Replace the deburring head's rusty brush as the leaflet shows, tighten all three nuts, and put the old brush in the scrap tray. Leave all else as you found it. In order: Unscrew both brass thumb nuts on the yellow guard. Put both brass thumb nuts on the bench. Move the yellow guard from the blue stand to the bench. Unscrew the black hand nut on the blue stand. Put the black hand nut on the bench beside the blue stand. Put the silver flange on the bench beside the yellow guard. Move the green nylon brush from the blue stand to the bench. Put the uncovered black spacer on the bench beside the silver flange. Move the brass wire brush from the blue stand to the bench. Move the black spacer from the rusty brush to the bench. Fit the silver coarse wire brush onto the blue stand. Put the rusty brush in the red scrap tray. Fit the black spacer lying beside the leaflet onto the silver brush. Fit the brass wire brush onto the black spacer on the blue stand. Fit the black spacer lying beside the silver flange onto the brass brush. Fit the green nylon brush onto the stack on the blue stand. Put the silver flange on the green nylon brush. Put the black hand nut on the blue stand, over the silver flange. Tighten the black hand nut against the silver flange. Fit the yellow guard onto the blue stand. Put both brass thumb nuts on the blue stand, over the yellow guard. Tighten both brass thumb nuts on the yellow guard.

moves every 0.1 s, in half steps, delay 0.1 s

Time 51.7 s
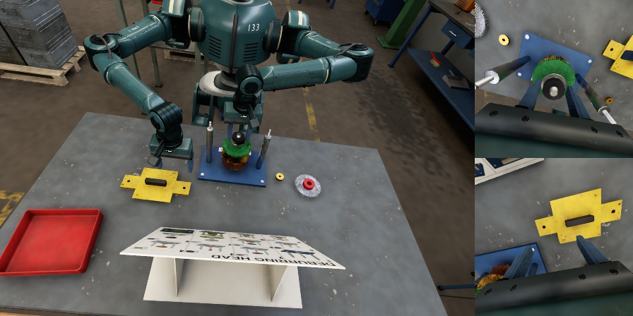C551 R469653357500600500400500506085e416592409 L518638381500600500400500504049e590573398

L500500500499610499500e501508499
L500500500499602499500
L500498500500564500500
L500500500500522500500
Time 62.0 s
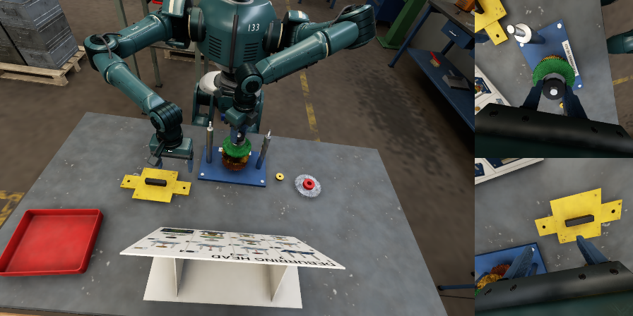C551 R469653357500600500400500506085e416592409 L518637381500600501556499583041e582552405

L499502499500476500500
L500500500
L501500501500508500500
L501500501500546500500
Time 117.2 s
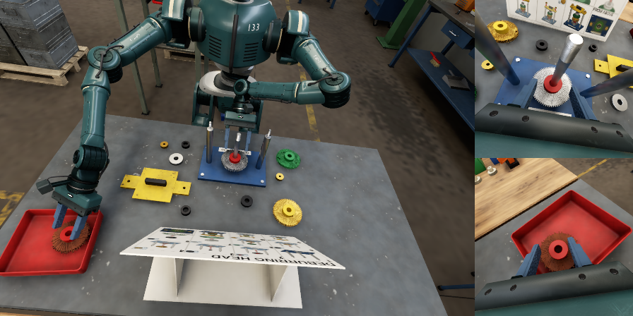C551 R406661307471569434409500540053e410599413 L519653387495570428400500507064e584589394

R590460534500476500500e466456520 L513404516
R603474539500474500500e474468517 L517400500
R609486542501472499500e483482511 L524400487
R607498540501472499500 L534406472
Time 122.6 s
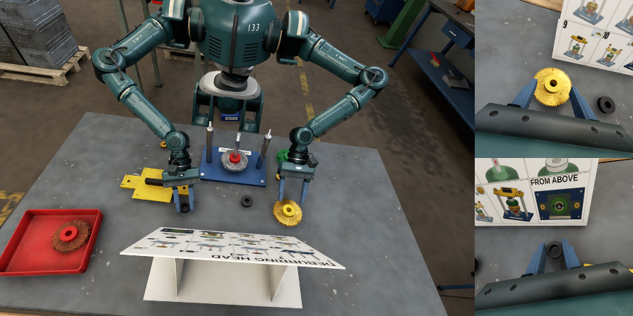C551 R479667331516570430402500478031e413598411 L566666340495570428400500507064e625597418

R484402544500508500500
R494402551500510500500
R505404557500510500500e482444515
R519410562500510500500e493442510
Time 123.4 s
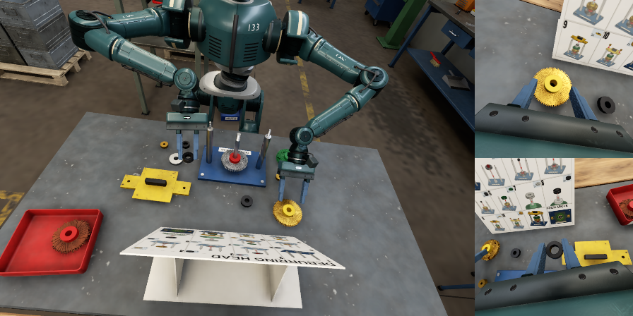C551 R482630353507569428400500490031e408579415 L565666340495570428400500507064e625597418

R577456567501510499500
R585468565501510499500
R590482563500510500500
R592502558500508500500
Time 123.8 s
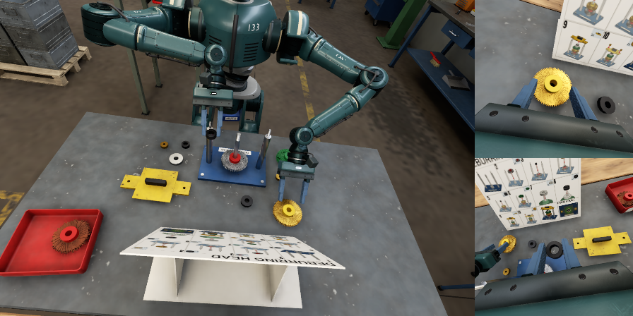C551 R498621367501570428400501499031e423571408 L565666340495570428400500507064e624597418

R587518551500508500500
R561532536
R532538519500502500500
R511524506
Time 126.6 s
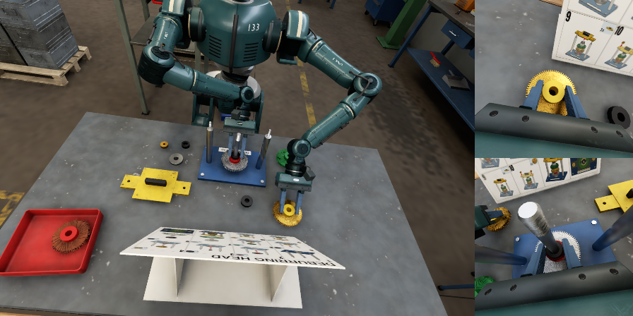C551 R518660379496570428400500505041e454591400 L565673334495570428400500507042e620601414

hold
hold
hold
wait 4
R501484518 L500488500
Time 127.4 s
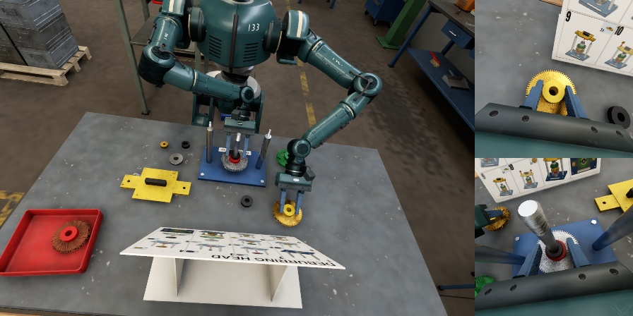C551 R518660379496570428400500505049e454591400 L565673334495570428400500507042e620601414

R500468540501500499504 L501472501
R488464554510500499500 L499442501
R470470555520500500500 L496416504
R446482553528500500500 L491398508e514450509
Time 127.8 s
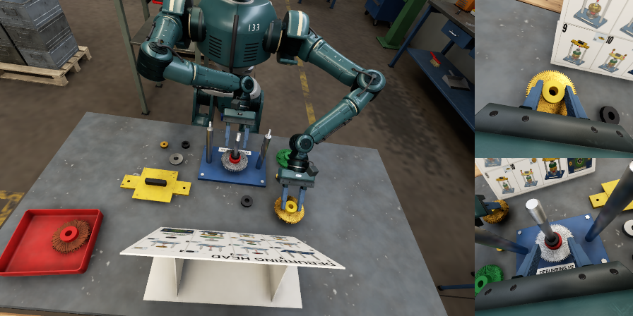C551 R515653389497575434400500505053e451587400 L565663334495570429400500507042e622596416

R429492551534500497500 L486392514
R421502542537502497500 L480392520
R418510534535502499500 L472392525
R418516528535500499500 L464398532
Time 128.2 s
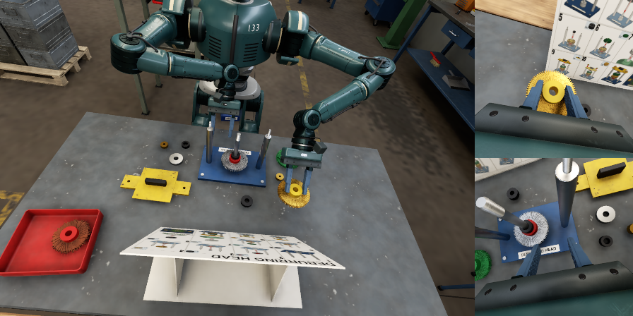C551 R499653398498589455400500506053e430586403 L561640338495570429400499507042e624586418

R421520525535500499500 L460404539e490454499
R419524521537502497500 L450408546
R418528517537502497500 L445418552
R419536507535500499500 L437430559
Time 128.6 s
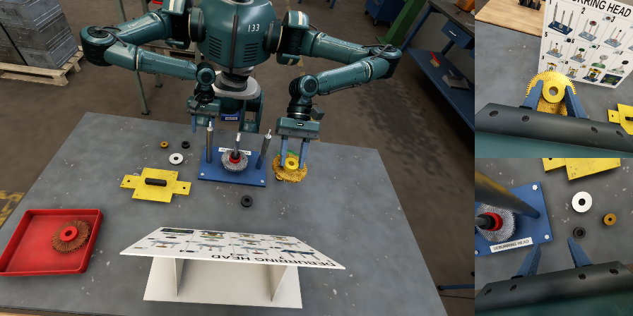C551 R484657402499597476400501506053e414587410 L552623346495570428400500507042e623578418

R425544501533500499500 L430440566
R445544498525500500500 L426456570
R465536496517500500500 L420470573
R484520496508500500500 L419492575
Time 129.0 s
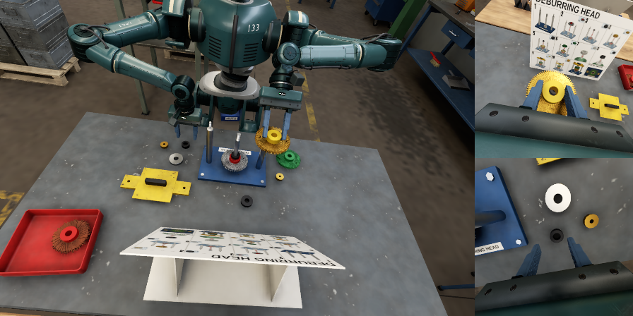C551 R470667403500600499400500506053e399592421 L536611362495570428400500506042e612568411

L420512576e421470460
L429538568
L440558556
R500500500 L462562535
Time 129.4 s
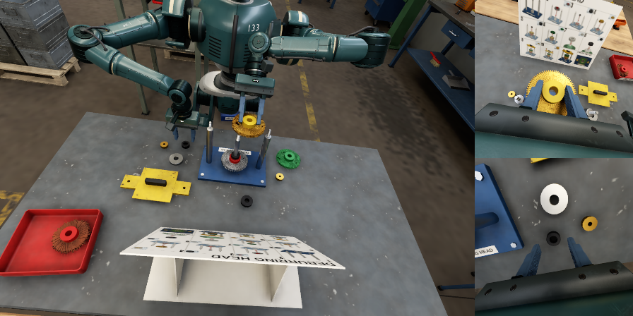C551 R469667402500600500400500506053e399593421 L520618377496570428400500506042e595566402

L483550517
L496528507
hold
L499500501
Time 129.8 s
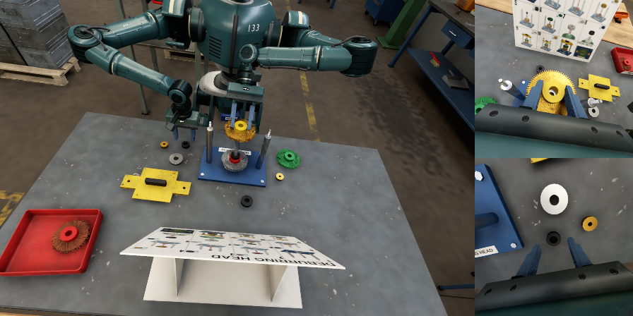C551 R469667402500600500400500506053e399593421 L518625379495570428400500506042e591569400

hold
hold
L500498500
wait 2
R501514501 L500506500
R501528501 L500516500
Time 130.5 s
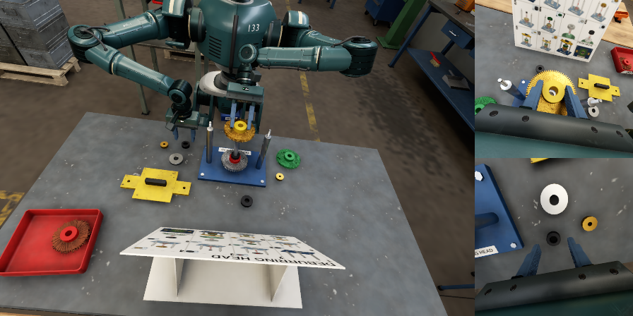C551 R469668402500600500400500506053e399593421 L518625379495570428400500506042e591569400

R500536500 L500522500
R499536499 L500524500
R500528500 L500536500
R500518500500500500466 L499548501
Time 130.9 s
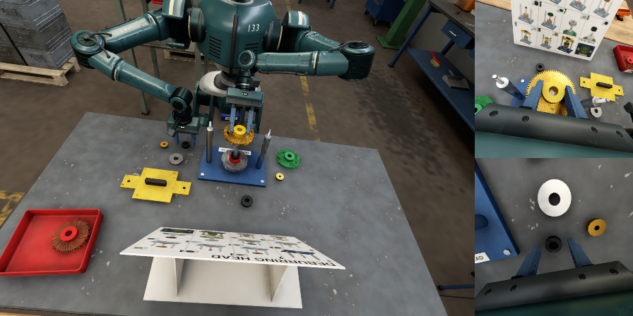C551 R469675402500600500400500506053e400596420 L518630379495570428400500506042e590571399

L500560500
R500502500 L500566500
L500566500
L500564500
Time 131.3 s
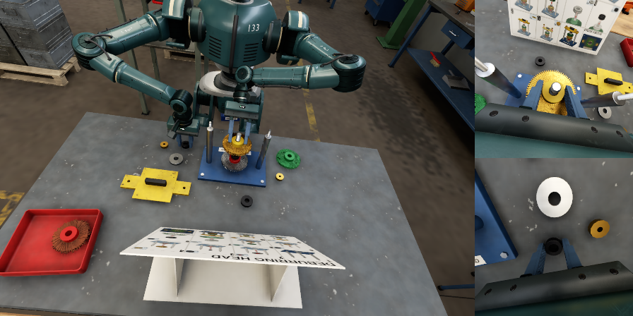C551 R469677402500600500400500506031e400598420 L518644379496570428400500506042e588579396

R500500500 L500554500
L500540500
L500520500
hold
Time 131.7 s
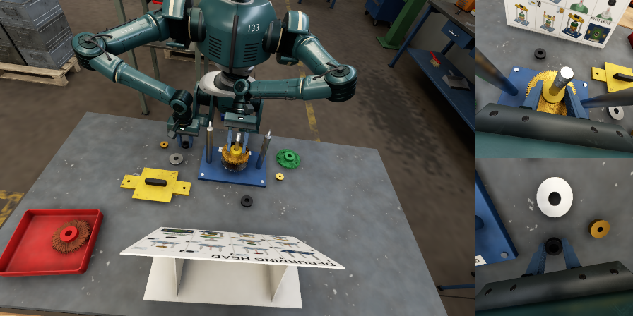C551 R469677402500600500400500506031e400598420 L518654379495570428400500506042e586586395

hold
L500502500500500500518
hold
hold
hold
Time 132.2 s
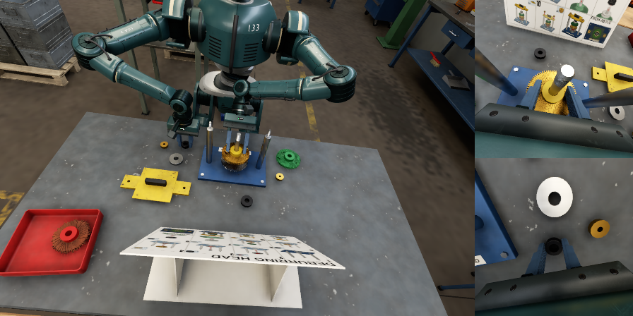C551 R469677402500600500400500506031e400598420 L518654379495569428400500506052e585587395

hold
hold
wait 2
R500488500 L500486520
R501474501 L504470541503500500504
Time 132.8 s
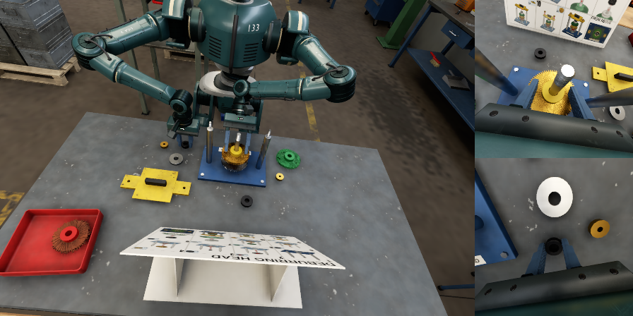C551 R469676402500600500400500506031e400598420 L518654379496570428400500506060e585587395

R508446503 L515460552514500500500
R517422509 L532464555527500499500
R531406511 L552472547534500497500
R542402514e526446480 L566484536538500496500
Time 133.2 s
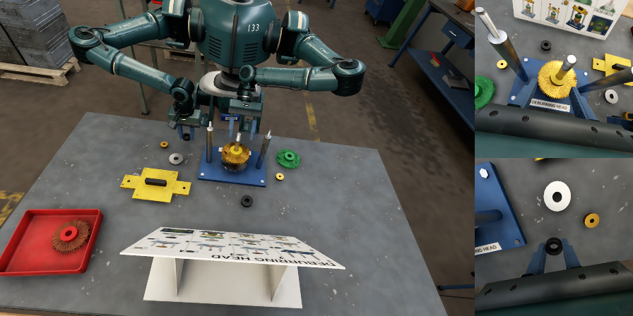C551 R472663404500600500400500506031e400593420 L523646390496578438400500507064e590582396

R551402514e537442475 L573494526540500497500
R557404512e541446473 L575500519540500497500
R565410506e554450469 L575504513540500497500
R571418498e564454468 L575508507540500497500
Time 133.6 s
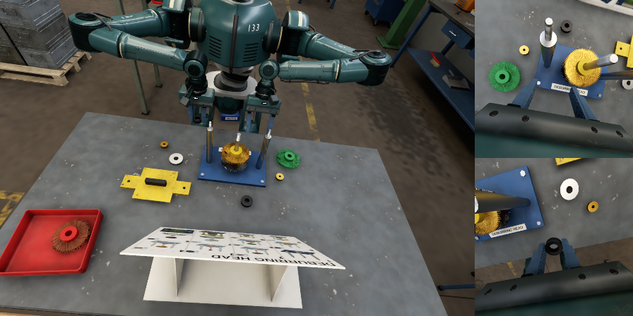C551 R483642406500600500400500506031e407581415 L539645396498593463400500507064e610579407

R579426486500498500500e575458468 L578514505538500499500
R584438474e579468469 L579518503537500497500
R584458454e584480471 L586524502533500496500
R582478435e584492474 L591534498527500496500
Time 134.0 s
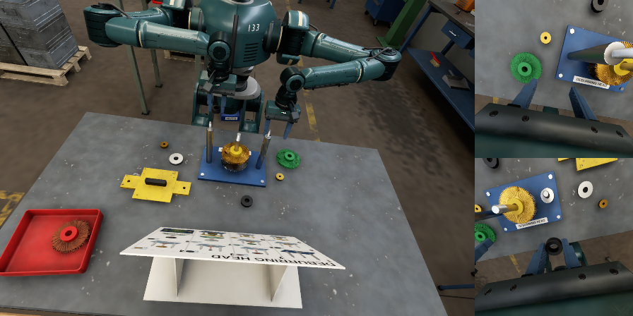C551 R500628402499600500400499506031e423572408 L555648397499599490400499507064e626581420

R574498421e579502478 L588552495517500497500
R564512417 L579566492
R547516428 L551564495
R530514448499498499500 L523550497
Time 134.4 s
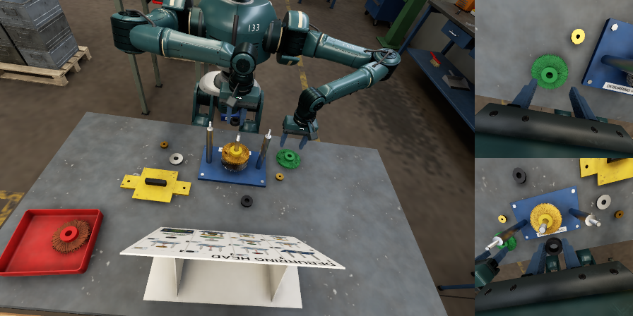C551 R515627386499600500400499506031e441572403 L573660396500600500400500507064e635587432

R511508472 L506528497
L501510499
hold
hold
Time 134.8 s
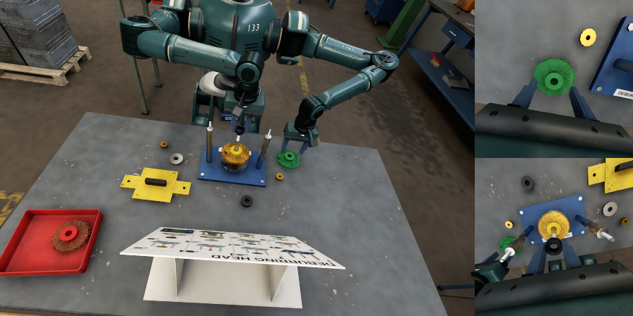C551 R517628381500600500400500505031e446574402 L574665395500600500400500507064e635590433

hold
R501508499 L499512499
R501518499 L499528499
R500524500 L500536500
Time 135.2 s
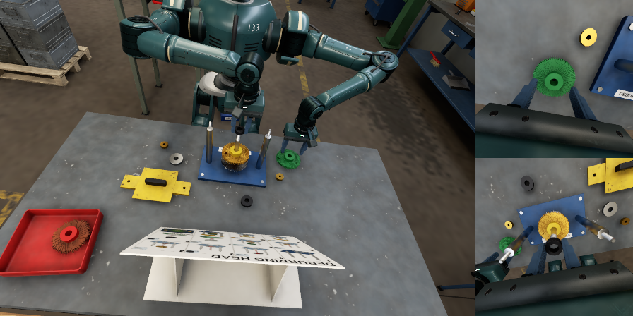C551 R518630381500600500400500505031e446574402 L574667395500600500400500507064e635590433

R500526500 L500534500
R500536500 L500526500
R500552500 L500518500500500500466
R500564500
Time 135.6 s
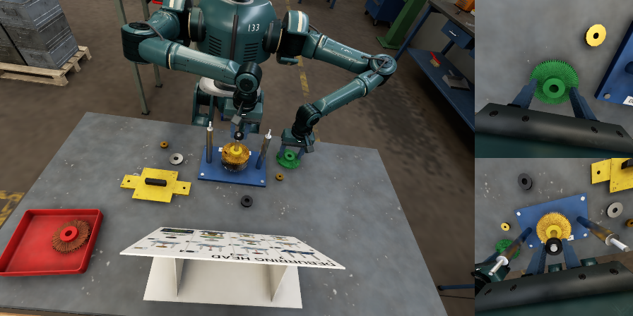C551 R518639381500600500400500505031e446579401 L574674395500600500400500507064e634592431

R500566500 L500502500
R500556500
R500542500
R500522500
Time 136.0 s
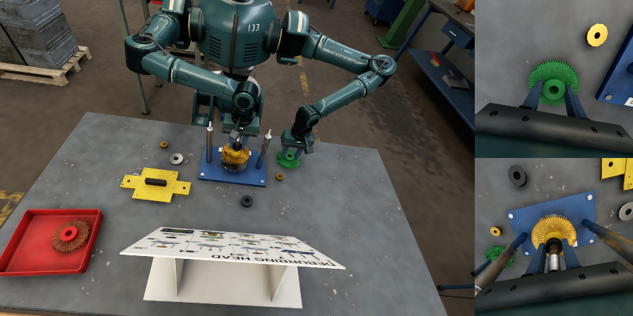C551 R518650380500600500400500505031e446584400 L574674395500600500400500507042e634592431

hold
hold
R500502500500502500518 L500500500
hold
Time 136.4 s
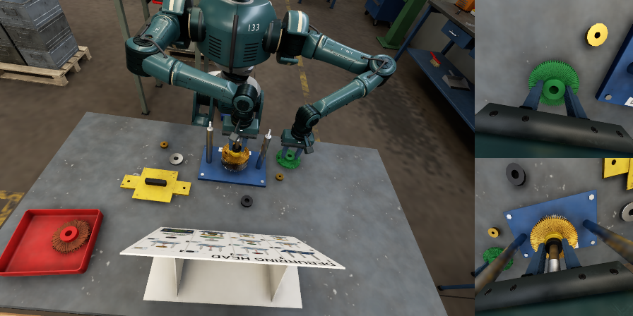C551 R518651381500600500400500505036e446586400 L574674395500600500400500507041e634592431

R500500500500500500500
hold
hold
hold
R499482499 L500488500
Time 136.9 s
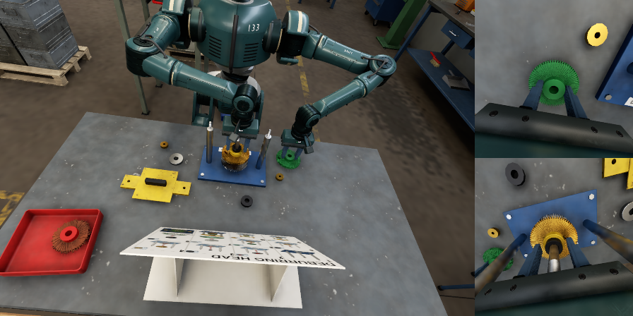C551 R518651381500600500400500505049e446586400 L574674395500600500400500507041e634592431

R497464497500500500524 L497474503
R492458483 L486458514
R483462463 L470446530e500478500
R468470439 L452438542e493472487
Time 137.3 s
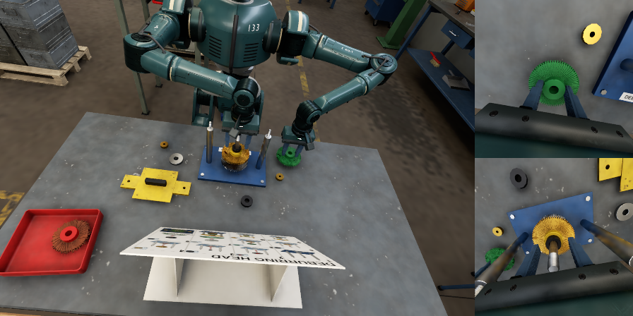C551 R517646379500600500400500505059e445583401 L573669397500600500400500507041e635591432

R454478422 L435434548
R442492416 L426432548
R434500422 L422428541
R424516437500502500500 L419426529
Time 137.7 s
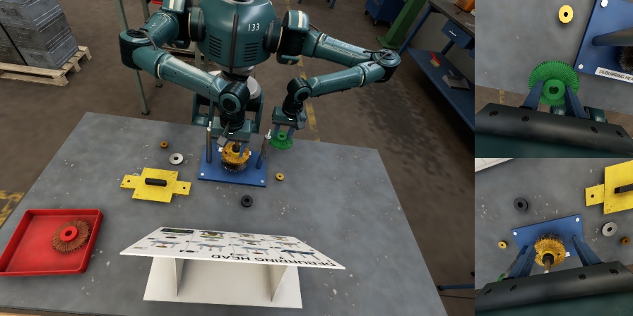C551 R508641364500600500400500505073e443582401 L560655406500600500400501507041e631585426

R415528454 L416426518e434448436
R411540484 L415426502e427448440
R412548514 L415424485500500503500e425448450
R422552538 L420428467e429454460
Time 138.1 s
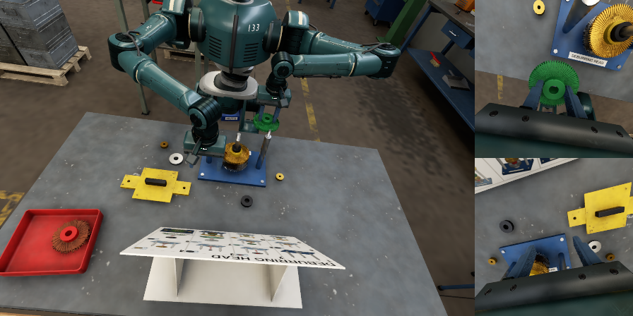C551 R488647355500600500400500506073e429587404 L541637410501600500400501507041e613572410

R430552552 L427434452e429462466
R437552565 L434444433e434474470
R442550572e429508539 L440454419e438482474
R447548575 L451474411500500500500e445494476
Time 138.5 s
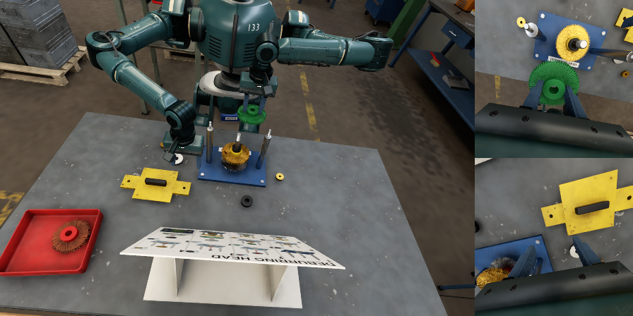C551 R475657365500600500400500506073e416589409 L527625400500600500400500506041e602567405

R453542572500502500500 L464492412
R462534561 L478516435
R474524542 L489530463
R489512523 L499524484
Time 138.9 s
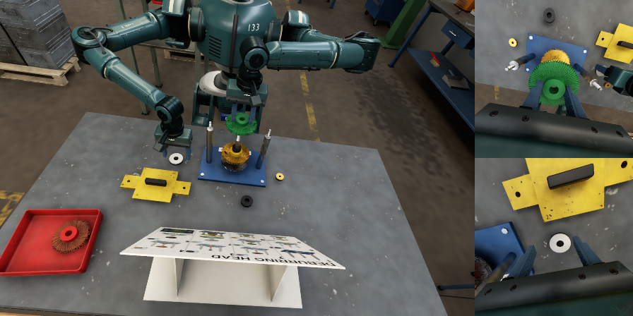C551 R465666380500600500400500507073e403591418 L519623383500600501400500506041e591567400

hold
hold
L500500500
hold
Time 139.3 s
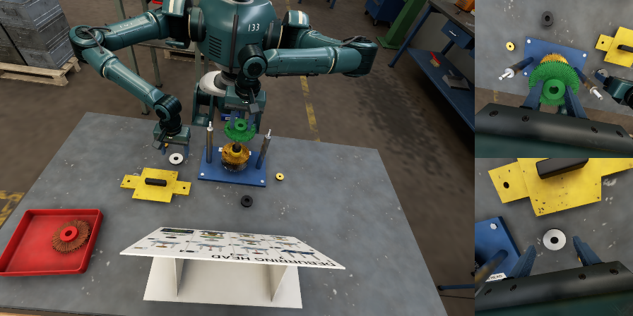C551 R463668383500600500400500507073e401592419 L518626381500600500400500506041e591569400

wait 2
R499512501 L500510500
R497526503 L500518500
R499534504 L499522499
R500534503 L499524499
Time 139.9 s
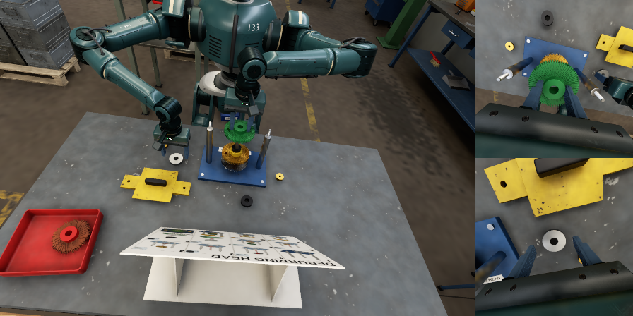C551 R463672383500600500400500507073e401594419 L518628381500600500400500506041e591571399

R500526500 L500532500
R500518500500500500466 L500544500
R500508500 L500552500
L500556500
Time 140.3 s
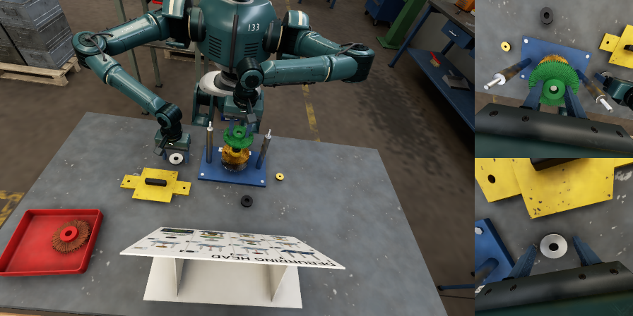C551 R463677383500600500400500507067e402596419 L518636381500600500400500507041e591575398

L500546500
L500532500
L500516500e500500500
hold
